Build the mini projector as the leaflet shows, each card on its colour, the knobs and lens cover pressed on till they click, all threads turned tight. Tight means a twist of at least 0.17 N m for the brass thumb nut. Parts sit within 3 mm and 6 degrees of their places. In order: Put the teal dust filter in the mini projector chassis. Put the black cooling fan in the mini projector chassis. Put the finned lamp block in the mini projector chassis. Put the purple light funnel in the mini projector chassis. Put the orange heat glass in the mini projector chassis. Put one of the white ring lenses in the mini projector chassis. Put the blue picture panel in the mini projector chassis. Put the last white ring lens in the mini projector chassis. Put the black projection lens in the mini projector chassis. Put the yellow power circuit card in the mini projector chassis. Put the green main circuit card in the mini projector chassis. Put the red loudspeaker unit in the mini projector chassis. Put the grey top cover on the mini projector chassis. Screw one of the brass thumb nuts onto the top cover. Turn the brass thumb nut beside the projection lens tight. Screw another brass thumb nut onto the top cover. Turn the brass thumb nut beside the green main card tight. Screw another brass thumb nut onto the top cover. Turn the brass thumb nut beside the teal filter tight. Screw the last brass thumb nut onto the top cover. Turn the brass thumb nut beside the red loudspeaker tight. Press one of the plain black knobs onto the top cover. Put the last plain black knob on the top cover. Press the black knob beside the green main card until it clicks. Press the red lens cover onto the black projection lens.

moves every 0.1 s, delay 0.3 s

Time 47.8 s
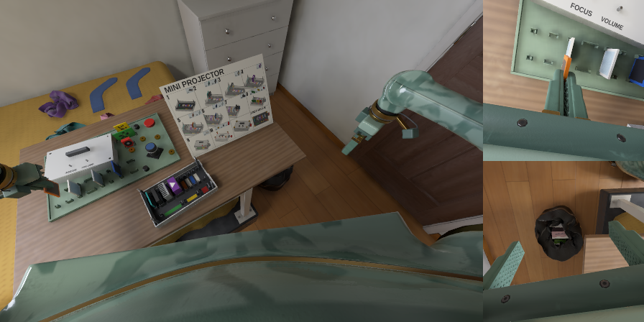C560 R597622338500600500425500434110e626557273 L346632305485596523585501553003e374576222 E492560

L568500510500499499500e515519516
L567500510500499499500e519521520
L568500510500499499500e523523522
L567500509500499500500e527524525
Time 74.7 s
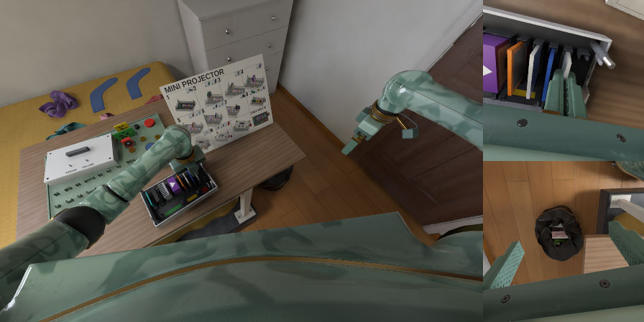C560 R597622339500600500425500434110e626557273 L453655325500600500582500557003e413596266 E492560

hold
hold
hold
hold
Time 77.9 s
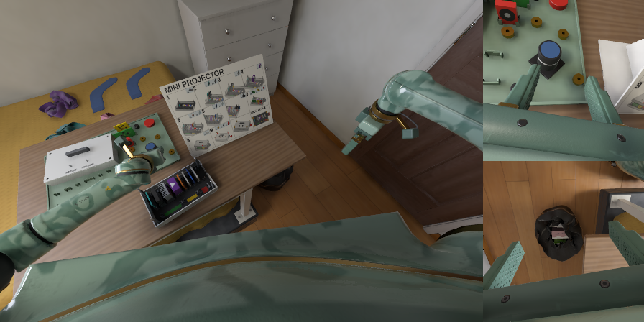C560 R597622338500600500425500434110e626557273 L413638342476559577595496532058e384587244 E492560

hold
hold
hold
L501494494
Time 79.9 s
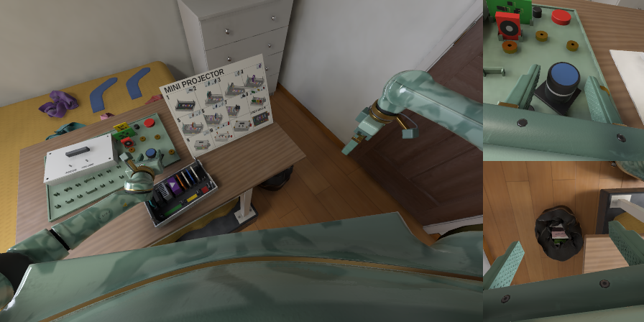C560 R597622338500600500425500434110e626557273 L406651347476542587596500527058e390592244 E492560

L500499499500500500460
L500499499500500500460
L500500500500500500460
L500500500500500500490
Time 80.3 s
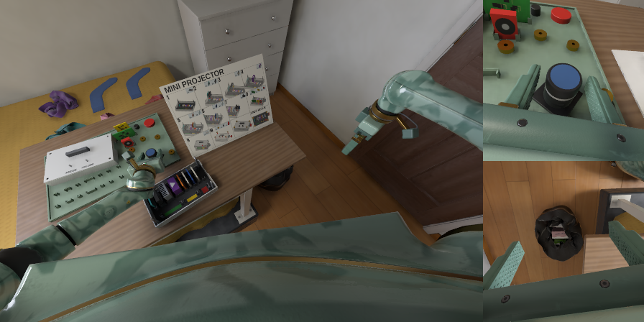C560 R597622338500600500425500434110e626557273 L406653349476542587596500527058e392593245 E492560

L500500500500500500490
L500500500500500500490
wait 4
L500488500
L501475500499500501500
L505464499497500505500
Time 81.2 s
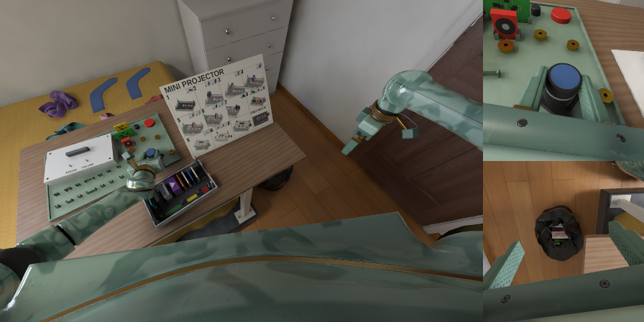C560 R597622339500600500425500434110e626557273 L406653349476542587596500527040e392593245 E492560

L512461497493500509500
L522468495486501516500
L531478493479503521500
L539488491475504523500
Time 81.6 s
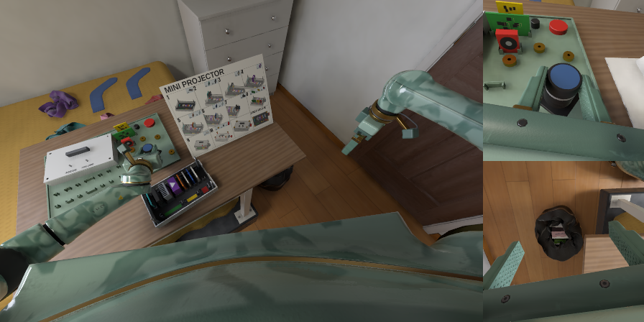C560 R597622338500600500425500434110e626557273 L408642349474544586596505527040e388590245 E492560

L541494490474505523500
L542499490473507522500
L542501490473508520500
L543502490472508519500
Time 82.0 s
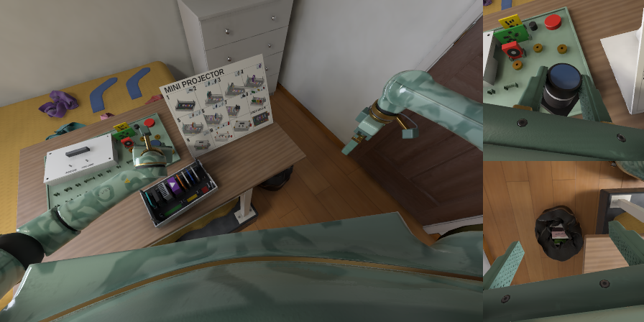C560 R597622338500600500425500434110e626557273 L421634345462558572590540516040e392590252 E492560

L543502489471508517500
L543503489470509515500
L542503489470510513500
L541502489470510511500
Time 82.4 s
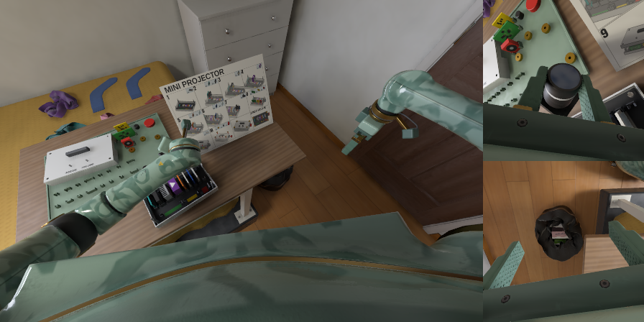C560 R597622338500600500425500434110e626557273 L438635341450570551575564485040e410597262 E492560

L539502489471510509500
L534501490475509506500
L525500493481507504500
L514500496490504502500
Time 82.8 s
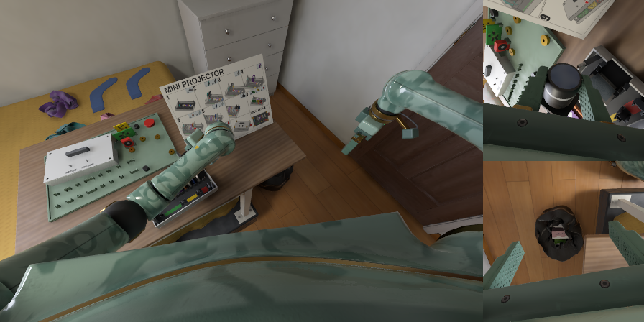C560 R597622338500600500425500434110e626557273 L455636337442577526558561447040e434598270 E492560

L504500498497501501500
hold
hold
L500513500
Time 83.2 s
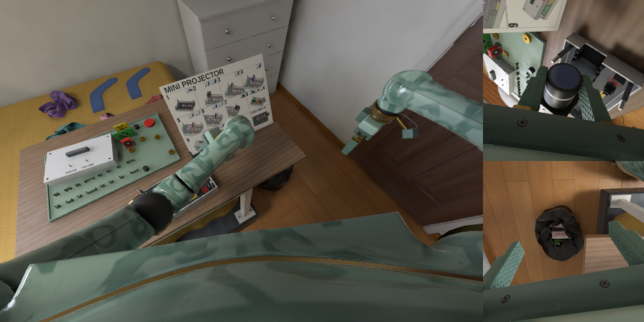C560 R597622338500600500425500434110e626557273 L464637334439578513550550429040e449595273 E492560

L499526500500499500500
L498531500
L499529500
L500523499500500500500
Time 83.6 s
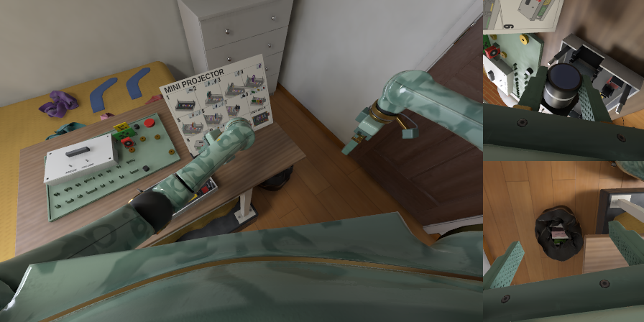C560 R597622339500600500425500434110e626557273 L464640334439578512550550429040e449595274 E492560

L500516499
L501513500
L500512500
L500513500
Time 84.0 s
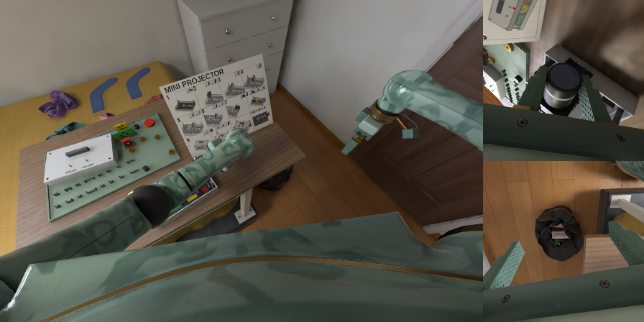C560 R597622338500600500425500434110e626557273 L464651334438578512550550430040e449593276 E492560

L500513500
L500508500
hold
hold
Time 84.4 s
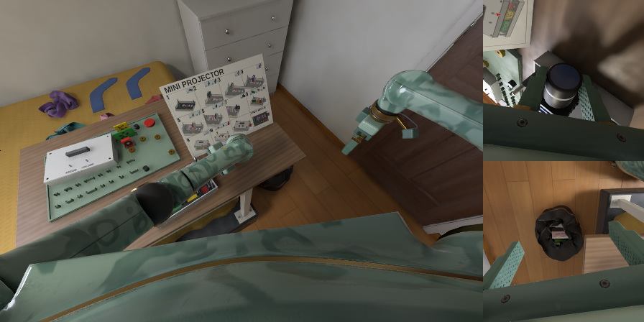C560 R597622338500600500425500434110e626557273 L464657334438578512550550430040e450592277 E492560

hold
hold
L499500500500500500510
hold
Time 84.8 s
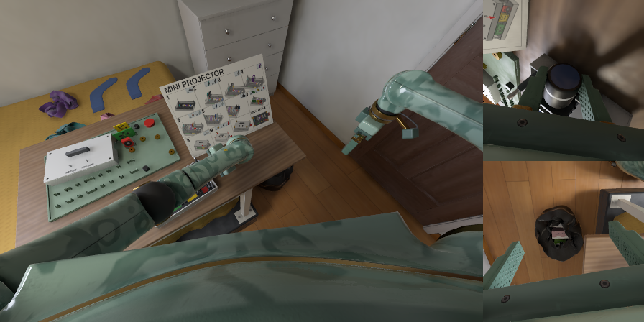C560 R597622338500600500425500434110e626557273 L464659334439578512550550430040e451591278 E492560

hold
hold
L501498499
L507488498
L512476497501500499500
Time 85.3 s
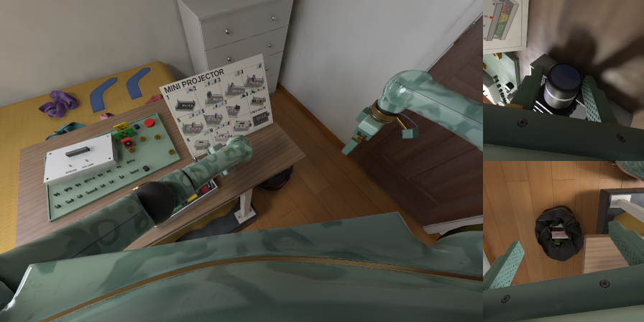C560 R597622338500600500425500434110e626557273 L464659334439578512550550430050e451591278 E492560

L513461498505498496500
L503453501509494493500
L477461508513491490500
L450477515516489487470
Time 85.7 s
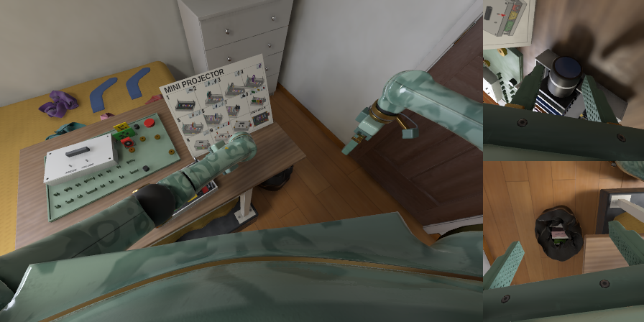C560 R597622338500600500425500434110e626557273 L467652333440579513551550430050e451592277 E492560

L436489519517487485500
L434496520516487484500
L436498520515487484500
L437499520515487483500
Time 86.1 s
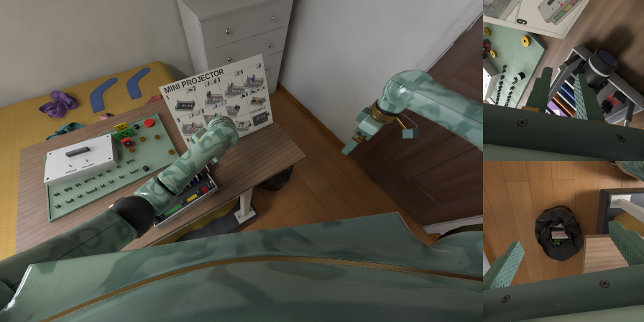C560 R597622338500600500425500434110e626557273 L455638338451585522568552449020e439597272 E492560

L437499520514487482500
L436499520513487481500
L436498519512487480500
L438498519511487480500
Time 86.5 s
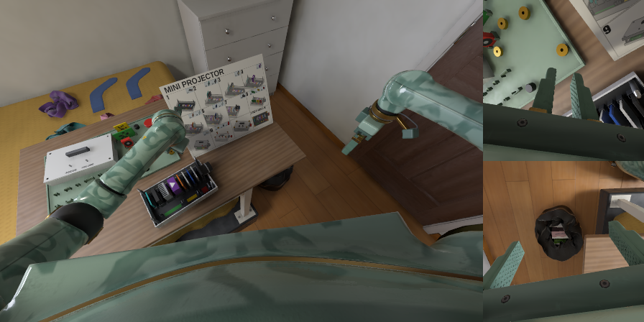C560 R597622338500600500425500434110e626557273 L429638347467589533587542474020e412595267 E492560

L445499517509488482500e479489491
L452499514507490484500e487492496
L463499511505492487500
L472499508504494491500
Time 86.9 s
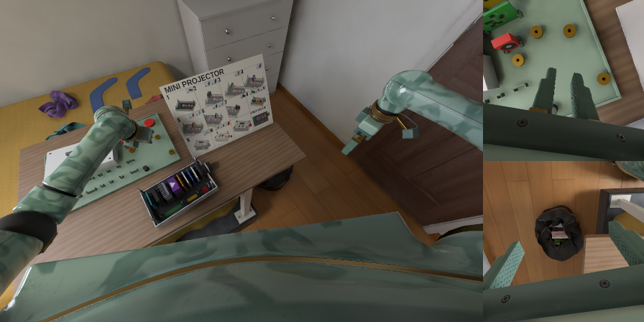C560 R597622338500600500425500434110e626557273 L402637355486589543598517497020e395588261 E492560

L486500504502497495500
hold
L500500500
hold
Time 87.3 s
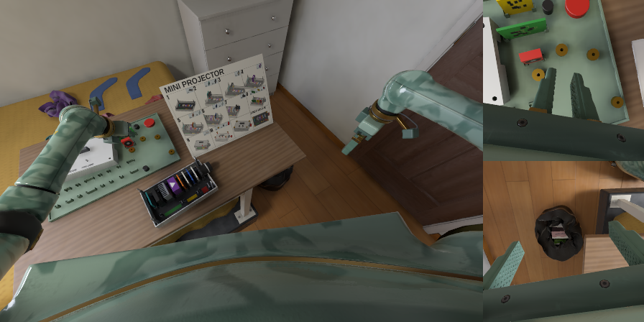C560 R597622338500600500425500434110e626557273 L388637359496588548600500508020e391585261 E492560

hold
B497504496
B492511488
B486520479
B481527472
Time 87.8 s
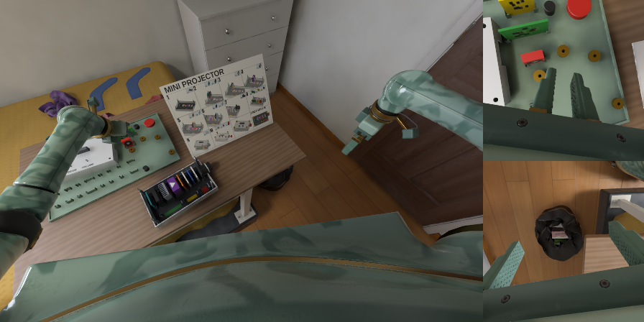C560 R597622338500600500425500434110e626557273 L388637360496588548600500508020e390585261 E492560

B478532467
B475536463
B474539460
B474539460
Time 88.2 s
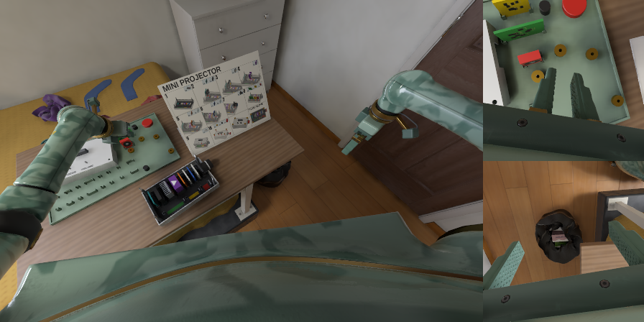C560 R596622338500600500425500434110e626557273 L387637359496588548600500508020e390585261 E492560

B475537462
B476534465
B480528470
B485521477
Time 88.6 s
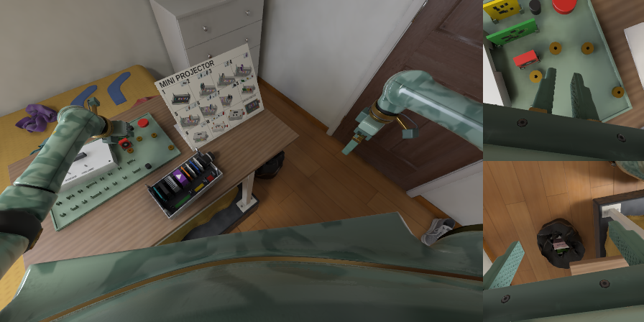C560 R597622339500600500425500434110e626557274 L388637360496588548600500508020e390585261 E492560

B490514486
L501500501
B499501499
B500500499
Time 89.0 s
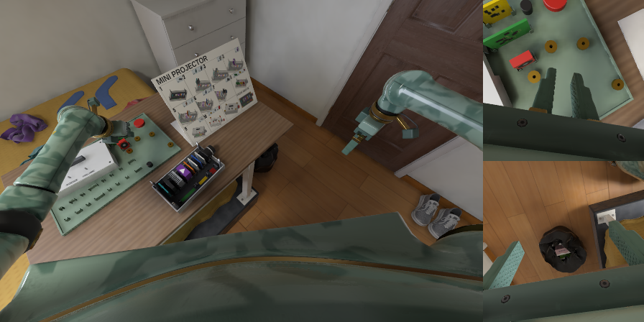C560 R597622339500600500425500434110e627557274 L388637360496588548600500508020e391585262 E492560

B499502498
B498503497
B497504496
B497504496
